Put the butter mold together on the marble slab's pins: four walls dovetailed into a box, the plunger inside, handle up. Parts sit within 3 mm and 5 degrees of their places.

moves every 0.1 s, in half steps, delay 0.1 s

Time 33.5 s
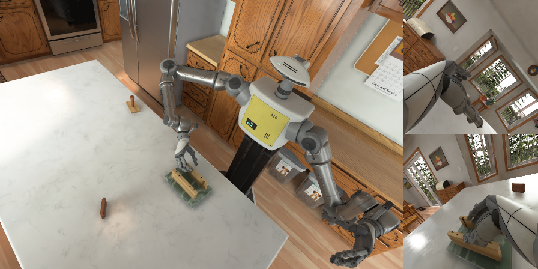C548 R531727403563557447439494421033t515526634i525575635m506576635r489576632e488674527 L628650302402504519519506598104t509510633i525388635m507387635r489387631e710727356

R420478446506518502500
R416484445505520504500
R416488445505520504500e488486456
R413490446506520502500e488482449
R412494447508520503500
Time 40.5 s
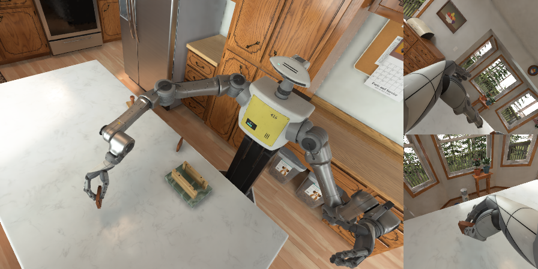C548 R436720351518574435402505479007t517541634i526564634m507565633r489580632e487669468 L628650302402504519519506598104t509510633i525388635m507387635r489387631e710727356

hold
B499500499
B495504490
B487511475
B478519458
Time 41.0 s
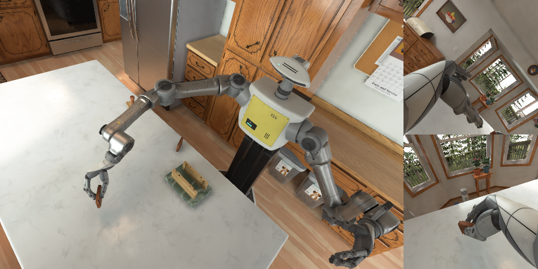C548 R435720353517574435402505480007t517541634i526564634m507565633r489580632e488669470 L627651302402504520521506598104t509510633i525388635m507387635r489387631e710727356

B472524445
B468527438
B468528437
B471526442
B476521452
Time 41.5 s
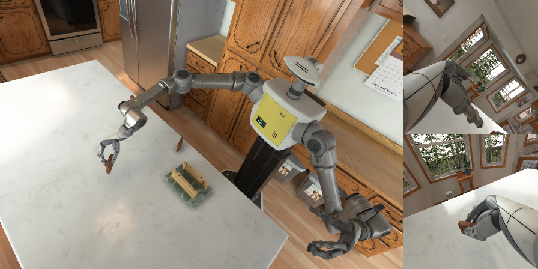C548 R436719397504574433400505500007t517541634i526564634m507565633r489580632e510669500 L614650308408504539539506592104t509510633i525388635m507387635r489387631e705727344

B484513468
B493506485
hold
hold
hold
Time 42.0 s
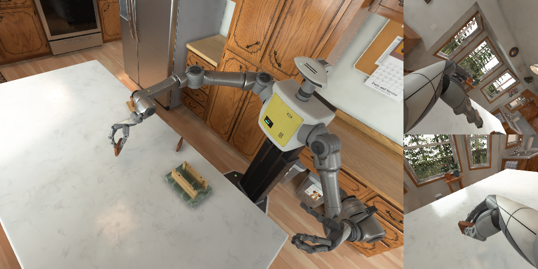C548 R438720417497574433401505510007t517541634i526564634m507565633r489580632e523669513 L606651311413504548549506587104t509510633i525388635m507387635r489387631e701727338

hold
hold
hold
hold
hold
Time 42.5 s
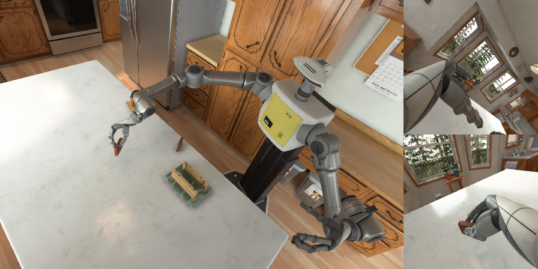C548 R438720417497574433401505510007t517541634i526564634m507565633r489580632e523669513 L607650311413504548548506587104t509510633i525388635m507387635r489387631e701727338

hold
R530494507500506500500
R558492513500510500500
R577490517497514500500
R591492518498518499500
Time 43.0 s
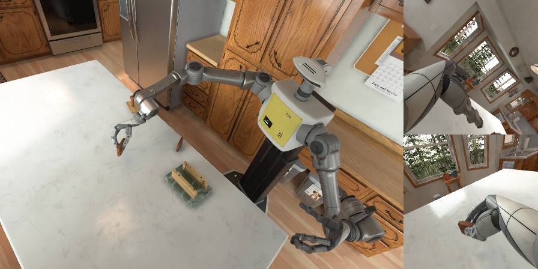C548 R443720418494574433401505514007t517541634i526564634m507565633r489580632e523663517 L606651311413504548549506587104t509510633i525388635m507387635r489387631e701727338

R604492515500520500500
R609492511500522500500
R611492508498522499500
R611490505498522499500
R612490501500522500500
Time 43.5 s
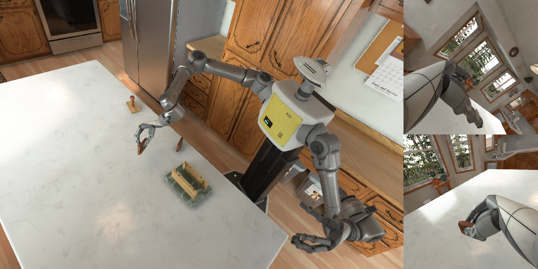C548 R470718421481572433405505532007t517541634i526564634m507565633r489580632e524654527 L606650311413504548549506587104t509510633i525388635m507387635r489387631e701727338

R612490493500522500500
R611490485500522500500
R610492479500524500500
R606494471498522499500
R599496461497522500500
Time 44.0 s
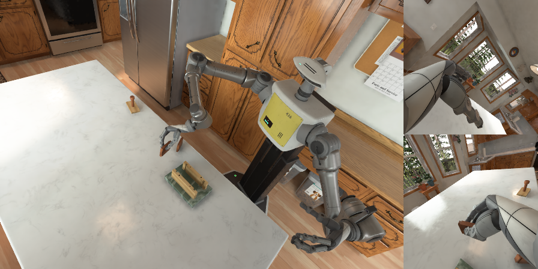C548 R498715419467570437414505551007t517541634i526564634m507565633r489580632e523654518 L606650311413504548548506587104t509510633i525388635m507387635r489387631e701727338

R585504456499520502500e506510388
R567514453500518500500e513494388
R544524461500514500500e517492403
R526534475500512500500e517498423
R513534490e512500454
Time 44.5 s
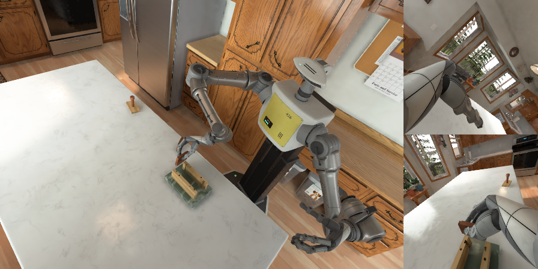C548 R518719407456569443424505565007t517541634i526564634m507565633r489580632e526655488 L607651311413504548548506587104t509510633i525388635m507387635r489387631e701726338

R504526501500502500500e507504473
R502514504e503504490
hold
hold
R500498503
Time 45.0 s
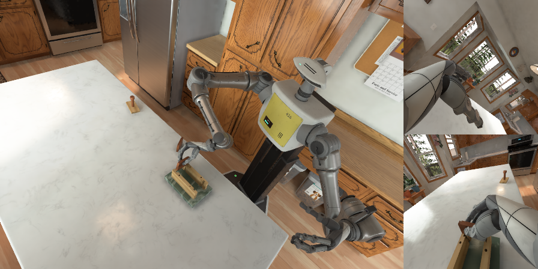C548 R519724406454569444426505567007t517541634i526564634m507565633r489580632e527655485 L606650311413504548548506587104t509510633i525388635m507387635r489387631e701727338

hold
hold
R499498504
R499498504
hold
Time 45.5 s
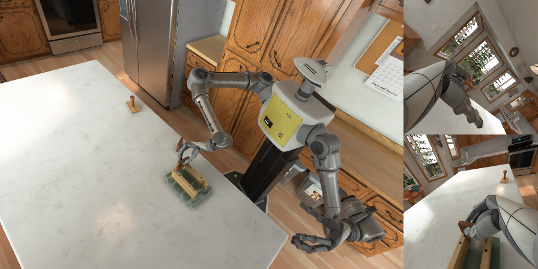C548 R519724406454569444426505567007t517541634i526564634m507565633r489580632e527655485 L606651311413504548548506587104t509510633i525388635m507387635r489387631e701727338

hold
R502498501498500499500
R503500500
R503502502498498499500
R502504504
R502504504
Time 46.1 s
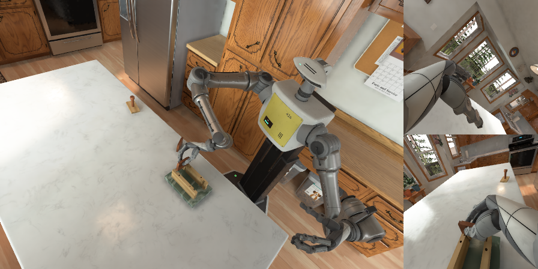C548 R519725406455569443425506566007t517541634i526564634m507565633r489580632e527655485 L606651311413504548548506587104t509510633i525388635m507387635r489387631e701727338

R500504503
R500504503
R502502504
R504500505
R504500505
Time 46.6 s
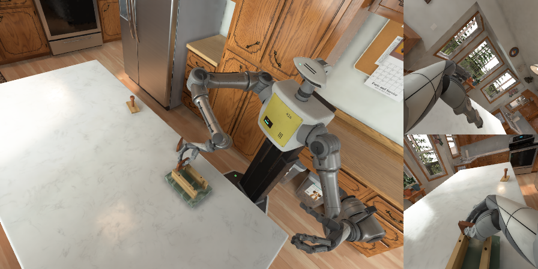C548 R519726406456569443425506566007t517541634i526564634m507565633r489580632e527656485 L606651311413504548548506587104t509510633i525388635m507387635r489387631e701727338

R502502504
R500504503501500498500
R498506499504500495500
R497506498506500495500
hold
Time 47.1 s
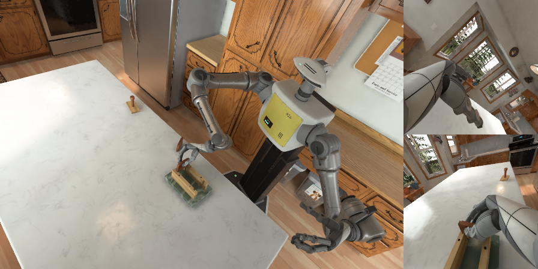C548 R519728406457571444425507566007t517541634i526564634m507565633r489580632e527657485 L606650311413504548548506587104t509510633i525388635m507387635r489387631e701727338

hold
R502498504
hold
R500500503
R499504502502500497500
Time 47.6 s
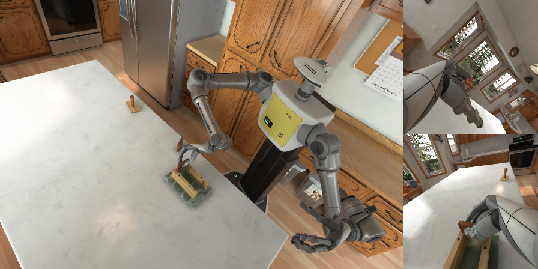C548 R519728406457572445425506566007t517541634i526564634m507565633r489580632e527657485 L607650311413504548548506587104t509510633i525388635m507387635r489387631e701727338

R497512500505500494500
R499522502505500494500
R500532503
R502538504
R502538504
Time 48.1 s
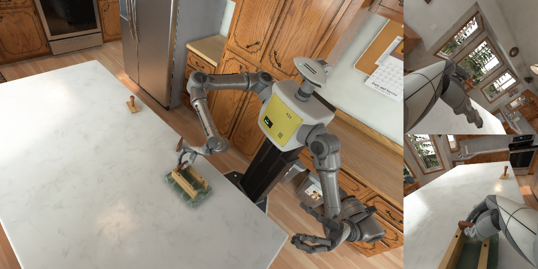C548 R518734405460575448426507567007t517541634i526564634m507565633r489580632e527660484 L606651311413504548548506587104t509510633i525388635m507387635r489387631e701727338

R500530503
R500522503
R502514504
R502510504
hold
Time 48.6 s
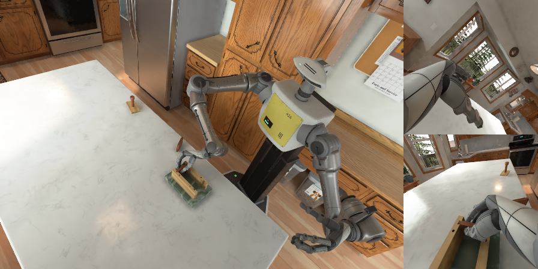C548 R518741405460575448426507567007t517541634i526564634m507565633r489580632e527665483 L607651311413504548548506587104t509510633i525388635m507387635r489387631e701727338

hold
Rt502511496i499495498m500495498
R500498503t501504499i500498499m500498499
R500496503t500499500i500501500m500501500
Rr500501500
R502494501i500501500m500501500r500502500
R502492501t500499500i500501500m500501500r500502500
R502484504t500498500i500503500m500503500r500504500
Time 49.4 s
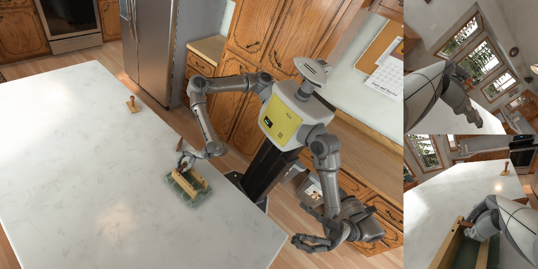C548 R518741405460575448426507567011t517539635i526566634m507566633r489581632e527665483 L606651311413504548548506587104t509510633i525388635m507387635r489387631e701727338

R502472504t499491500i500507501m500507501r500506500
R500454503t498487499i499512501m500511501r500508500
R499438504t498487499i499512501m499511501r500508500
R499430512505496496500t499492500i499507501m499507501r500504500
R498432523509488492500i500502500m499502501r500500499
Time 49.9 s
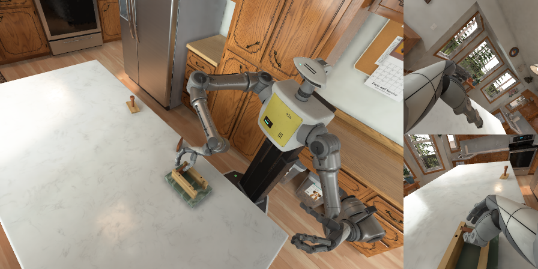C548 R518732405460575448426507567035t515526634i525578635m507578634r489590632e527659485 L606651311413504548549506587104t509510633i525388635m507387635r489387631e701727338

R491450553514482488500i500499500r500498500
R488472580521476485500i500498500m500498500r500498500
R488490593524474485500r500498500
R487504595524474485500r500497500
R487512592525474486500r500497500
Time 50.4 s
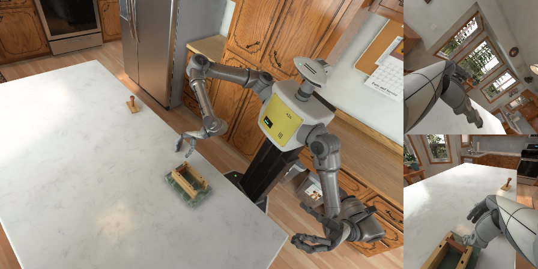C548 R517722421477586454416506554040t514523634i525579635m506579635r489589631e524646504 L606650312413504548549506587104t509510633i525388635m507387635r489387631e701727338

R489516589525474486500r500497500
R492522588527476487500r500497500
R490528587527476490500r500497500
R490536577524476491500r500497500
R492542561523478492500r500497500
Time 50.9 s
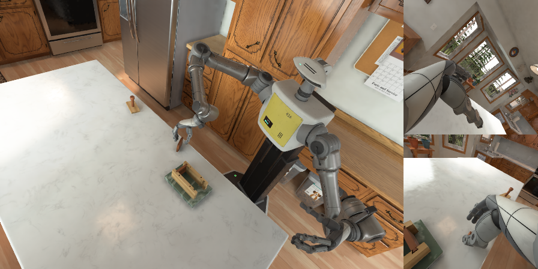C548 R514728445496596473406506534039t514523634i525579635m506578635r489584631e526642527 L607650311413504548548506587104t509510633i525388635m507387635r489387631e701727338

R496546539519484494500
R497542520512488497500r500498500
R500526507507494498500r500497500
R502508504503498500500
R502498504
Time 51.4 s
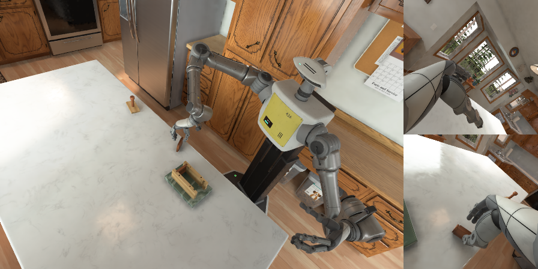C548 R513738454504599488402507521039t514523634i525579635m506578635r489580631e526645531 L606651311413504548548506587104t509510633i525388635m507387635r489387631e701727338

hold
hold
hold
R500500500
hold
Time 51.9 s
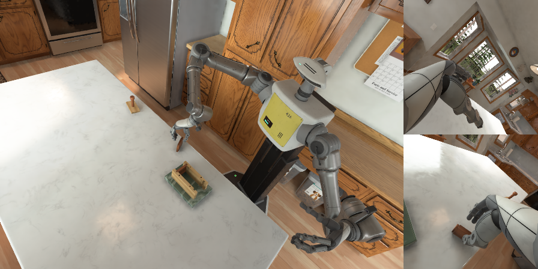C548 R513738455504599488402506521039t514523634i525579635m506578635r489579631e526645531 L606650311413504548548506587104t509510633i525388635m507387635r489387631e701727338

R502498501
hold
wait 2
R502512501t501504500i500496500m500497500r500496500
R503526500t501505500i500495500m500495500r500495500
R504536501t501505500i500495500r500495500e494518485
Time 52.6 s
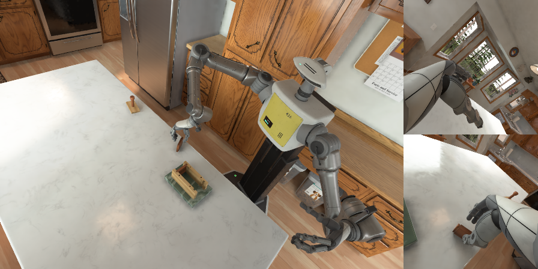C548 R513740454504599488402506521035t514525634i525576635m506577635r489577631e526646530 L607650311413504548548506587104t509510633i525388635m507387635r489387631e701727338

R503538502t500501500i500499500m501500500r500497500
R500528503t500506499i499497500m500499500
R500520503t500501500i500498500
Rt500502500m500499500
Rt500507499i500496499m500498500
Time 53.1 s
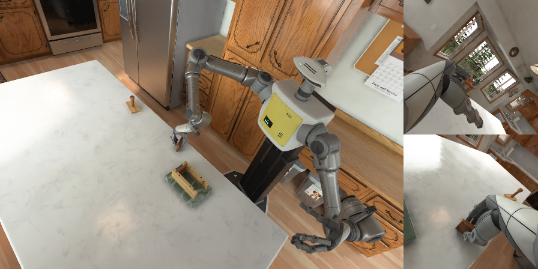C548 R514748454504599488402506521026t515530634i525572635m506573635r489573631e525651528 L606650311413504548548506587104t509510633i525388635m507387635r489387631e701727338

R502498501t500501500i500499500m500500501
Rt500498500i500501500m500499500
Rt501506500i501496500m500496500r499496501
Rt502509499i501493498m500493497
Rt502509499i500493498m500493497
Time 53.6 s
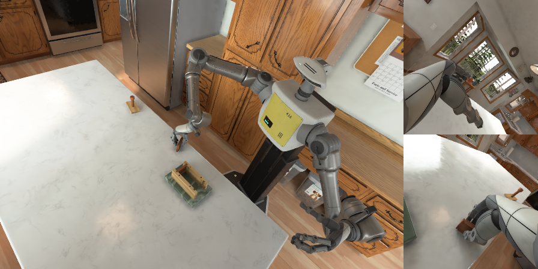C548 R514748454504599488402506521013t516538634i526566635m507569635r488570632e525651527 L606651311413504548548506587104t509510633i525388635m507387635r489387631e701727338

Rt502510498i499493498m500493497r500495500
Rt502510498m500494498r501495499
Rt502511497i499494498m499494497r501494499
Rt502513497i499494498m499495498r500495499
Rt503514496r500494498
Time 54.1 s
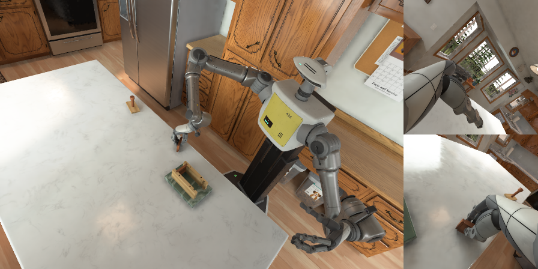C548 R514748454504599488402506521008t517540634i526564634m506564632r489564632e525651527 L606650311413504548548506587104t509510633i525388635m507387635r489387631e701727338

Rr500493498
Rr500493497
hold
hold
R500492503
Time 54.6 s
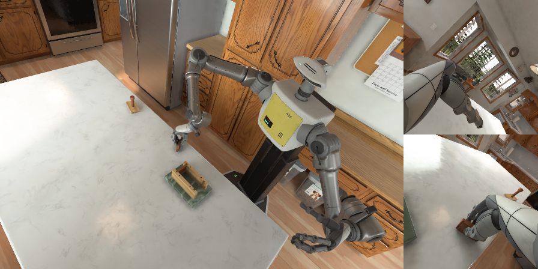C548 R514748454504599488402506521007t517540634i525564634m506563632r488561631e525651527 L606650311413504548548506587104t509510633i525388635m507387635r489387631e701727338

R500482503
R502468504
R502458504
R502450501
R502450501
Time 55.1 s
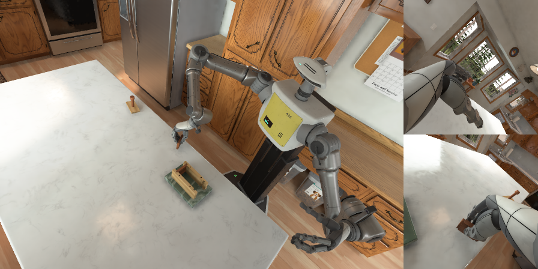C548 R514741454504599488402506521007t517540635i525564634m506563632r488561631e525647529 L606650311413504548548506587104t509510633i525388635m507387635r489387631e701727338

R500470503
R500490503
hold
hold
R523490492499504502500
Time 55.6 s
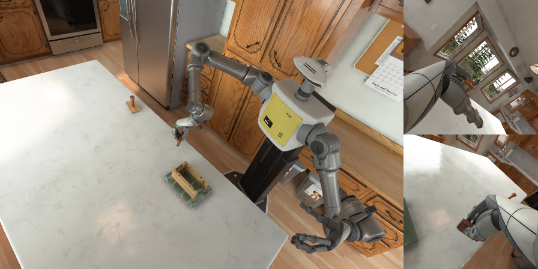C548 R514736454504599488402506521007t517540635i525564634m506563632r488561631e526643531 L606651311413504548548506587104t509510633i525388635m507387635r489387631e701727338

R546482482497508500500
R562476466497512500500
R569472454497514500500e493490425
R568468438497514500500
R565466426496516499500
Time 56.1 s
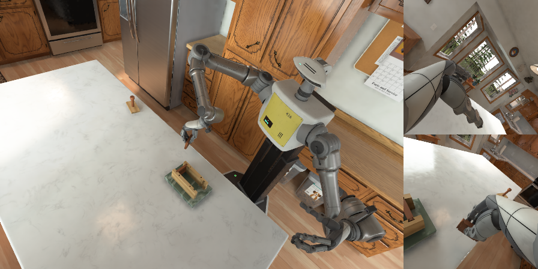C548 R527730445502599485405506530007t517540635i525564634m506563632r488561631e525642520 L606650311413504548548506587104t509510633i525388635m507387635r489387631e701727338

R556466417496516499500
R547468413496516499500
R538470409496516499500
R530472405494516501500
R523474402496516502500
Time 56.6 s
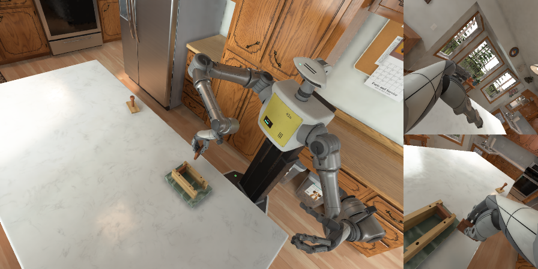C548 R540722421499598482411508544007t517540635i525564634m506563632r488561631e527641493 L606651311413504548548506587104t509510633i525388635m507387635r489387631e701727338

R517478400496516502500
R508482402494514501500
R503488405493514502500
R497496413493514502500
R496502425493512502500
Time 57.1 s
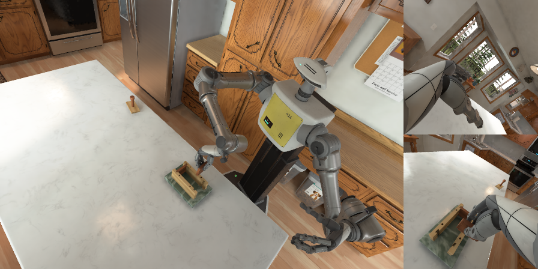C548 R542718394495598479418508557007t517540635i525564634m506563632r488561631e535643468 L606651311413504548548506587104t509510633i525388635m507387635r489387631e701727338

R494514444496508502500
R494524461496506502500
R496528482496504502500
R497526498
hold
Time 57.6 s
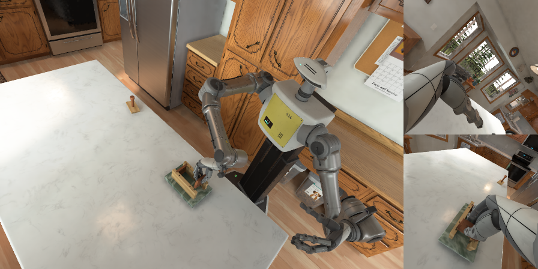C548 R541723382493597477422509562007t517540635i525564634m506563632r488561631e541648456 L606651311413504548548506587104t509510633i525388635m507387635r489387631e701727338

R501504506
hold
hold
R500500503
R502502504
R502504504498500499500
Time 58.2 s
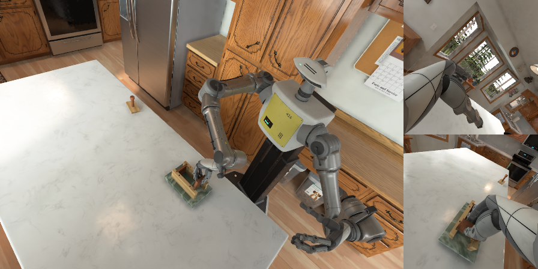C548 R541725382493597477422509562007t517540635i525564634m506563632r488561631e541649456 L607651311413504548548506587104t509510633i525388635m507387635r489387631e701727338

R502504504
R501502506
R502502504
R502502504
hold
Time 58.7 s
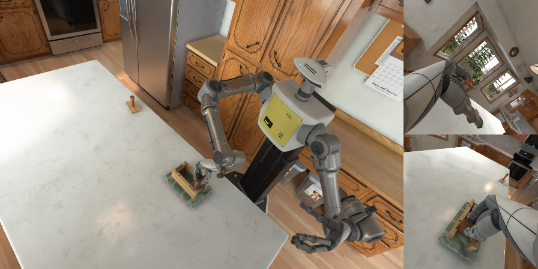C548 R541726382493597476422510562007t517540635i525564634m506563632r488561631e541650456 L606650311413504548548506587104t509510633i525388635m507387635r489387631e701727338

R502502504
R500504503501500498500
R499506502504500498500
R497506500505500496500
R500504500504500495500
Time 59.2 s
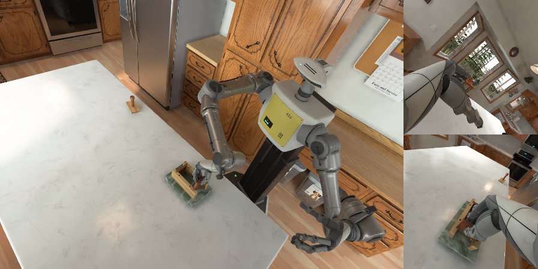C548 R541728382494597478422509562007t517540635i525564634m506563632r488561631e541652455 L606650311413504548548506587104t509510633i525388635m507387635r489387631e701727338

hold
hold
hold
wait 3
R501498506
hold
